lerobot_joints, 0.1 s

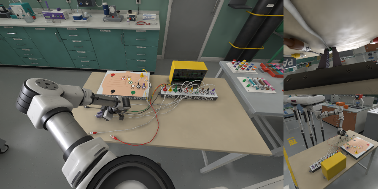R joints -41 103 133 113 -56 -92 25, 703 163 835, 23 77 -59, -96 28 -1, 11. Torso joints 680. Base. Camera 247 -17 1470, 66 -15 -74, -22 -98 0
{"j1.pos": -41.3, "j2.pos": 103.5, "j3.pos": 132.9, "j4.pos": 113.4, "j5.pos": -55.9, "j6.pos": -92.2, "j7.pos": 25.4, "grip.pos": 10, "t1.pos": 679.6, "forward.pos": 0.0, "left.pos": 0.0, "turn_left.pos": 0.0}

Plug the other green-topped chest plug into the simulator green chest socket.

{"j1.pos": -41.7, "j2.pos": 104.0, "j3.pos": 132.2, "j4.pos": 113.7, "j5.pos": -56.2, "j6.pos": -91.8, "j7.pos": 25.7, "grip.pos": 0, "t1.pos": 679.6, "forward.pos": 0.1, "left.pos": 0.1, "turn_left.pos": 0.0}
